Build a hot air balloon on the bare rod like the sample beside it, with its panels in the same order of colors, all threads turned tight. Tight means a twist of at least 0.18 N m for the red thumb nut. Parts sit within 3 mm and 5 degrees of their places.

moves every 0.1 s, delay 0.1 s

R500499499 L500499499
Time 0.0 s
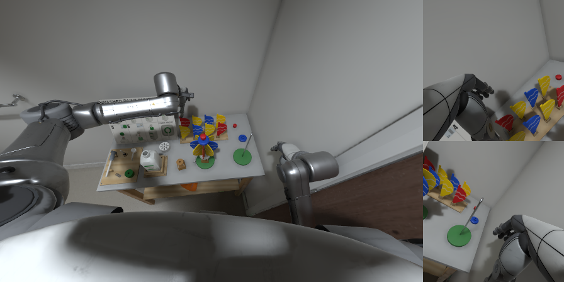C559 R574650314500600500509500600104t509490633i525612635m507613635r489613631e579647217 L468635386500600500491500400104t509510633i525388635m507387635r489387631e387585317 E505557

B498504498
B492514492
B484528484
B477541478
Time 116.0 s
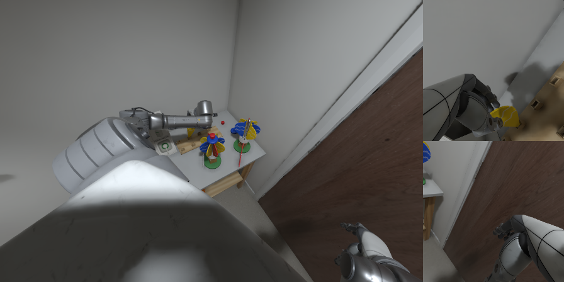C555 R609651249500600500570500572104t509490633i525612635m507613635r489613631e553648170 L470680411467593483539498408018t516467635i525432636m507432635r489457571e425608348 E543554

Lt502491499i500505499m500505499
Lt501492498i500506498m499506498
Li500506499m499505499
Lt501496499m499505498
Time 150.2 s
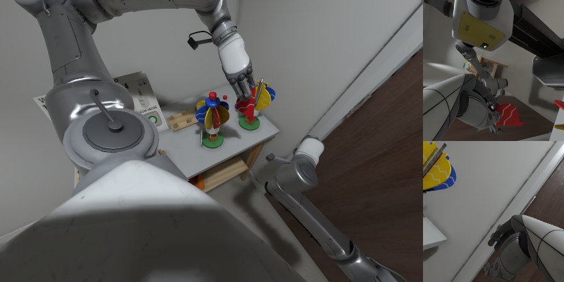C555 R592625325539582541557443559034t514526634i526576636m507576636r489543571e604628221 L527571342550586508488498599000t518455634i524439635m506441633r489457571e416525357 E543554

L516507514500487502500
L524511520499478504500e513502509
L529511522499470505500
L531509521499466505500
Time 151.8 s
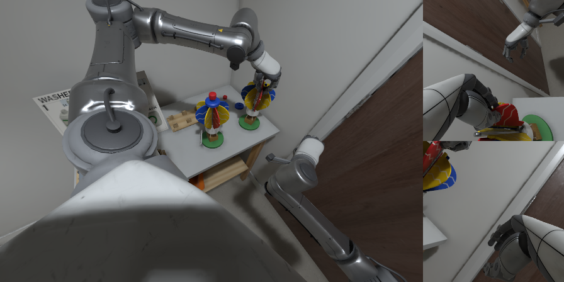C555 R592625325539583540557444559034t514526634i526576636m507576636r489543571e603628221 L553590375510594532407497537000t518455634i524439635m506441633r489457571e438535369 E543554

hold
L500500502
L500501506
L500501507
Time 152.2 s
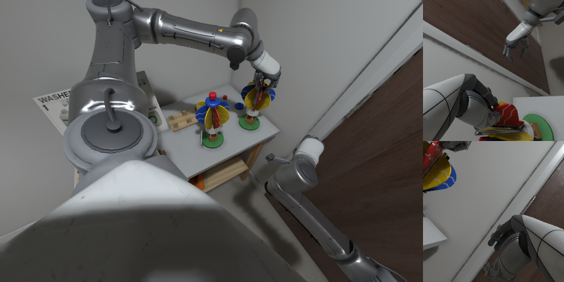C555 R592625325539583540557444559034t514526634i526576636m507576636r489543571e603628221 L553590376510594532407497537000t518455634i524439635m506441633r489457571e438535369 E543554

L501501505
L501502502
L500503500
L500505499
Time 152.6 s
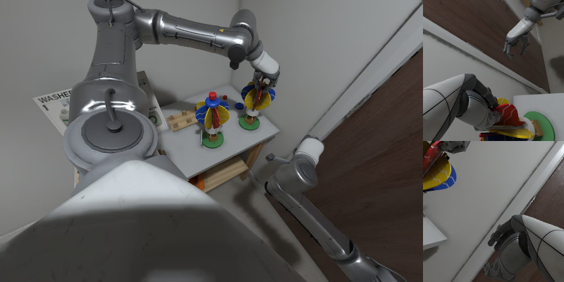C555 R592625325539583540557444559034t514526634i526576636m507576636r489543571e603628221 L553591379510594532407497537000t518455634i524439635m506441633r489457571e438536369 E543554

L500506498e503500501
L500509498
L500510499
L500511499
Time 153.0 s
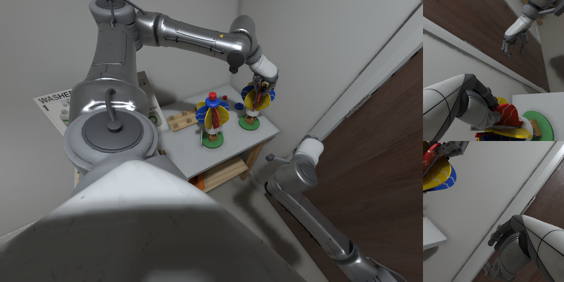C555 R592625325539583541557443559034t514526634i526576636m507576636r489543571e603628221 L553595379510594532407497537000t518455634i524439635m506441633r489457571e438536369 E543554

L500509499
L500506498
L500503498
hold
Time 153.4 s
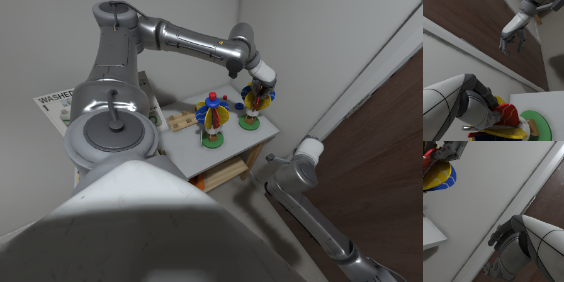C555 R592625325539583540557444559034t514526634i526576636m507576636r489543571e603628221 L553599379510594532407497537000t518455634i524439635m506441633r489457571e439538370 E543554

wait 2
Lt500499500i500503499m500503499
Lt500501500i500501500m500501500
L500498498i500499500m500499500
L500497498
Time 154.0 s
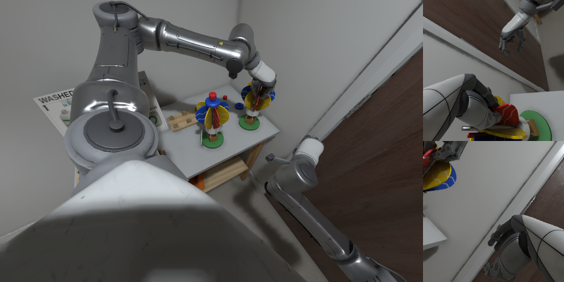C555 R592625325539583540557444559034t514526634i526576636m507576636r489543571e603628221 L553599379510594532407497537001t517457634i525439635m506441634r489457571e439538370 E543554

L500496498t500500499i500498500m500498500
L500495498i500498500
L499488496t499505500i500495500m500495500
L499480494t499509501i500494500m500493501
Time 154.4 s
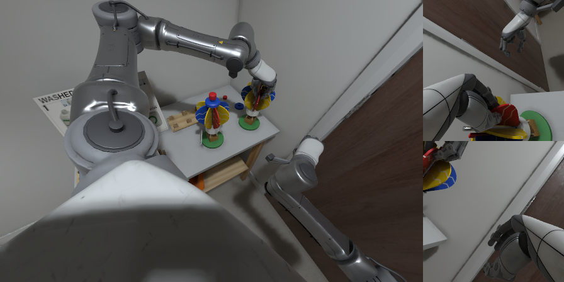C555 R592625325539583540557444559034t514526634i526576636m507576636r489543571e603628221 L553598379510594532407497537003t517458634i525437635m506439634r489457571e439538370 E543554

L498469491499498501500i501496500
L497462491498496501500
L497464496497493501500
L496471506496491501500t500501500
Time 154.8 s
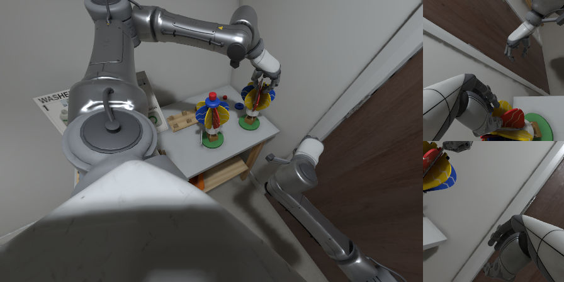C555 R592625325539583540557443559034t514526634i526576636m507576636r489543571e603628221 L552587376508595531406497535018t516466634i525432635m506432635r489457571e438533369 E543554

L494484522493487501500
L492495538491483501500
L490501555488477500500
L487502565487472499500e508503503
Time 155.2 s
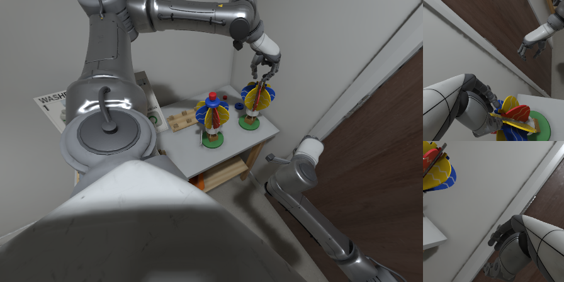C555 R592625325539582541557443559034t514526634i526576636m507576636r489543571e603628221 L550580382503597525402498521018t516466634i526432635m506432635r489457571e437531368 E543554

L486500567487471498500e509502503
L486497562489475498500e512503504
L488495548492482498500
L491494534496489498500
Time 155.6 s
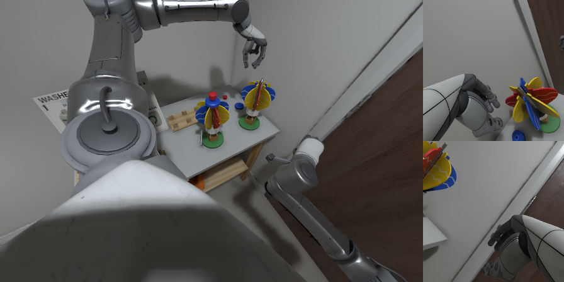C555 R592625325539583540557444559034t514526634i526576636m507576636r489543571e603628221 L545580410499600504402499481018t516467634i526432635m506432635r489457571e440531369 E543554

L496495517
L498497505501498500500
hold
hold
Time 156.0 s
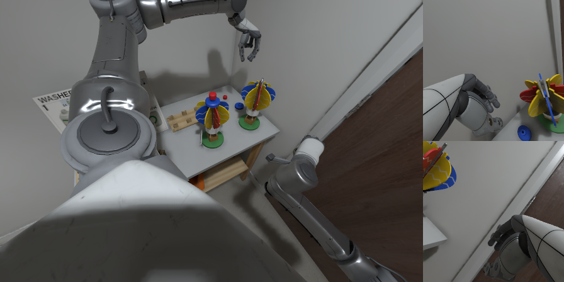C555 R592625325539583540557444559034t514526634i526576636m507576636r489543571e603628221 L543579419500600500404500471018t516467634i526432635m506432635r489457571e442532369 E543554

L501511500501501500500t500502500i500499500m500498501
L503526502500503500500t499505500i500495500m500495501
L505544505500505500500t499508500i500492500m500491500
L506554507500508499500t498510500i500489500m500489500e514525507
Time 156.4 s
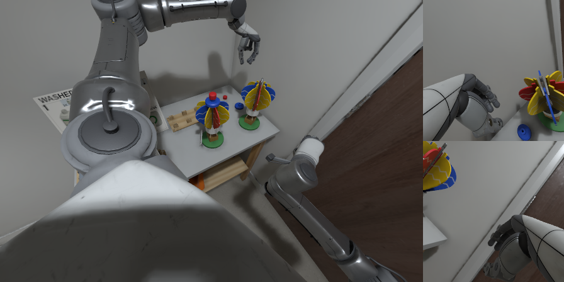C555 R592624325539582541557443559034t514526634i526576636m507576636r489543571e603628221 L543582420500600500404500472020t516468634i526431635m506431635r489457571e442534370 E543554

L506561508501510499500t498511500i500489500m500489500e518530508
L507562509501510499500t498512499i500489500m500489500e521534507
L506563508501510500500t498512500i500489500m500489500e524538507
L506562507501509500500t498512500i500489500m500489500e525537504
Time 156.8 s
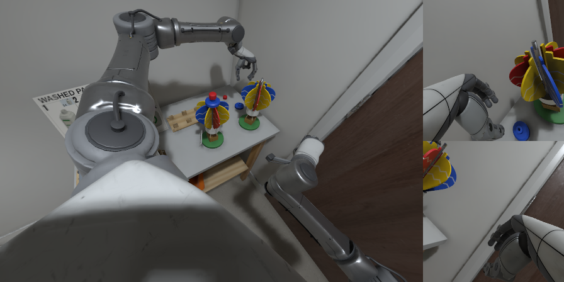C555 R592624325539583540557444559034t514526634i526576636m507576636r489543571e603628221 L546608424501600500401501485048t513481634i526417635m506417636r489457571e448545372 E543554

L504557504501507499500i500491500m500492500e523535503
L501551501501505499500i500495500
L499539499
L500527498
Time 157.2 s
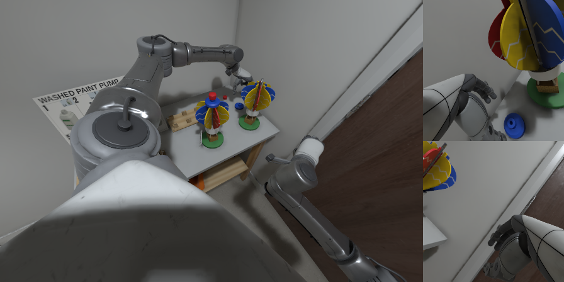C555 R592625325539583540557444559034t514526634i526576636m507576636r489543571e603628220 L547632426501600500400501496071t512492634i526405635m506406635r489457571e456559373 E543554

L500513498
hold
L500498499500500500500
hold
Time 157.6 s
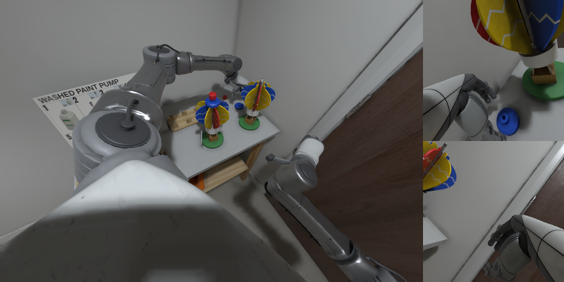C555 R592625325539583540557444559034t514526634i526576636m507576636r489543571e603628220 L547640426502600501400502496071t511493634i526405635m506405635r489457571e457564373 E543554

hold
hold
L500498498
L500502498
L500510497
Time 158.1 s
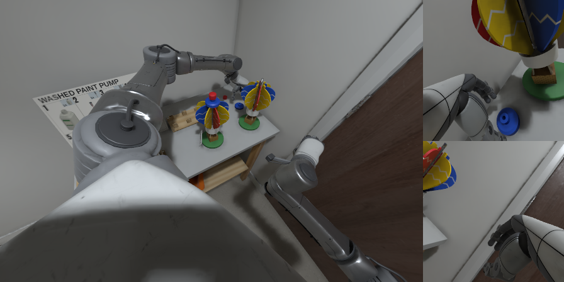C555 R592625325539583540557444559034t514526634i526576636m507576636r489543571e603628221 L547640426501600500400501496072t511493634i526405635m506405635r489457571e458564373 E543554

L500517497500500501500
L500521497
L500520498
L500517498500500500500
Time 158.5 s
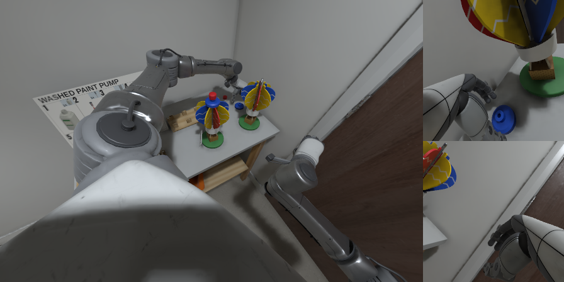C555 R592625325539583540557444559034t514526634i526576636m507576636r489543571e603628221 L547646426501600500400501496072t511493634i526405635m506405635r489457571e459568373 E543554

L500511498
L499505498
Le506500501
Lm500499500
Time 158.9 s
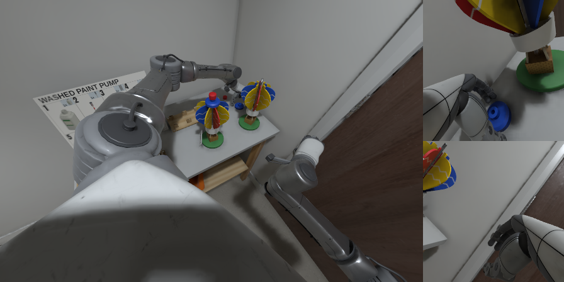C555 R592625325539582541557443559034t514526634i526576636m507576636r489543571e603628221 L547651426501600500400501496072t511493634i526405635m506405635r489457571e461571372 E543554

Lt500500499m501499500
hold
Lt500498500i500503500m500504501
Lt501495500i500505500m500505500
Lt501494500
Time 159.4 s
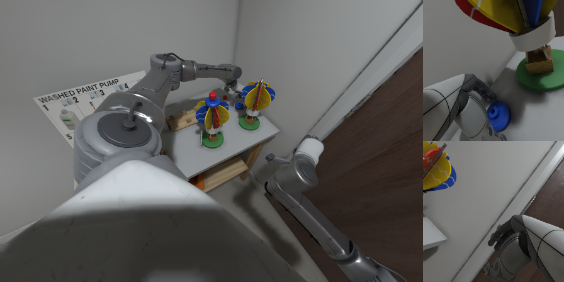C555 R592625325539583540557443559034t514526634i526576636m507576636r489543571e603628221 L547651426501600500400501496071t511493634i526406635m507405635r489457571e461570372 E543554

Li500505500m500505500
Lt501494500i500505500m500505500
Lt501494501m500505501
Lt501494501i500505500
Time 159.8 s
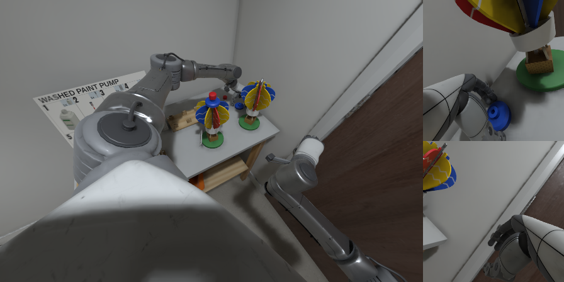C555 R592625325539583541557443559034t514526634i526576636m507576636r489543571e603628221 L547651426501600500400501496063t512490633i526410635m507411635r489457571e461570372 E543554

Li500505500m500505500
Li500505500m500505500
Li500505500m500505500
Lt501496500i500505500m500505500
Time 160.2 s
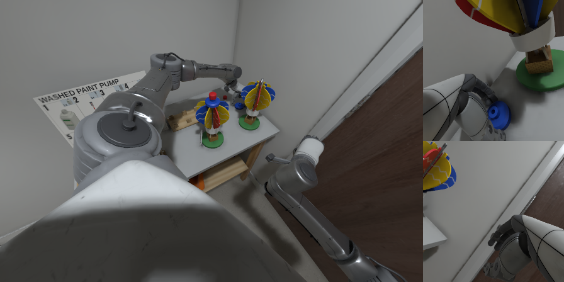C555 R592625325539582541557443559034t514526634i526576636m507576636r489543571e603628221 L547651426500600500400500496055t512488634i526416635m507416635r489457571e461570373 E543554

Li500505500m500505500
Lt500500499i499500500m500505500
Lt500497500i500502500m500501500
Lt501489499i499505499m500503499r500500498
Lt501482498i499507499m500506498r500500497
Lt501480498i499509499m500507498r500500497
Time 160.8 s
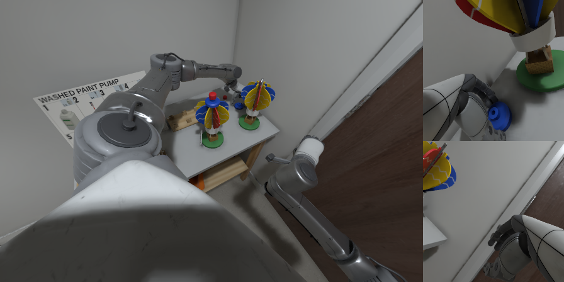C555 R592625325539582541557443559034t514526634i526576636m507576636r489543571e603628221 L547651426501600500400501496053t512488634i526418636m507419635r489457571e461570373 E543554

L500501498t501480498i499510499m500508498r500500497
L500500498t501481498m500509498r500500497
L500499498t501481498r500500497
L500494498t501481498i499510498r500499497
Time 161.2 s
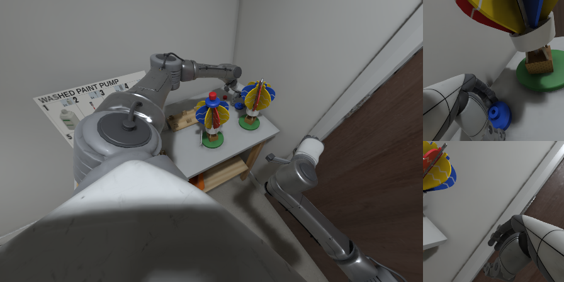C555 R592625325539583541557443559034t514526634i526576636m507576636r489543571e603628221 L547651426501600500400501496050t513486634i526419636m507420635r489457567e461570372 E543554

L500486498t501481498r500499497
L500472499t501481498r500499497
L500459498500499500500t501481497r500499497
L501447497500498500500t501481497
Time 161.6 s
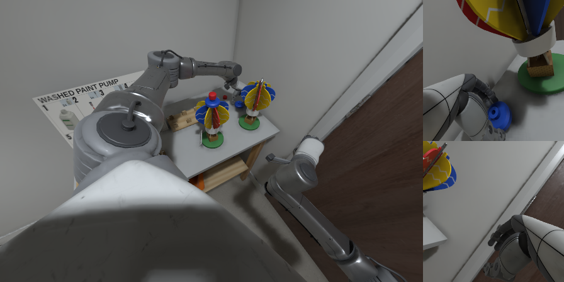C555 R592625325539583540557444559034t514526634i526576636m507576636r489543571e603628220 L547648426501600500400501496050t513486634i526419635m507420635r489456563e459567372 E543554

L501437496500497500500t501481497r500499498e490466502
L501431495500496500500t501481498r500498499e489463501
L501430494500496500500t501481498e492463500
L502431493500495500500t501481498
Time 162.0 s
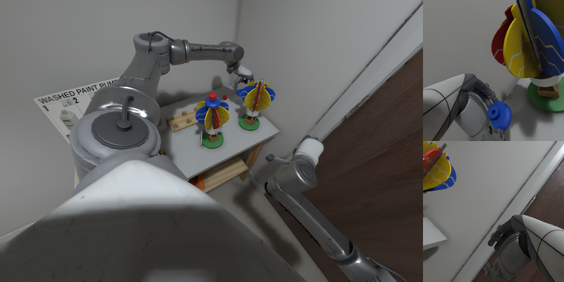C555 R592625325539582541557443559034t514526634i526576636m507576636r489543571e603628220 L548623425501600500400501492050t513486634i526419635m507420635r489454560e453554373 E543554

L502429494500495500500t501481498
L502430492500495500500t501481498
L502431490499495500500t501481498
L504433485499494500500t500481497e501471496
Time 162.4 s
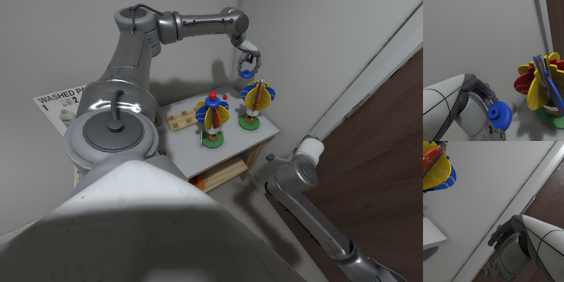C555 R592624325539583540557444559034t514526634i526576636m507576636r489543571e603628221 L548594423501600501401501485050t513486634i526420635m507420635r489453560e449540372 E543554

L506436479500494500500t500481497e500471495
L509447471500495500500t500481497e499477495
L510464464500496501500t500481498e498484496
L512481457500497501500t500481498e498489497
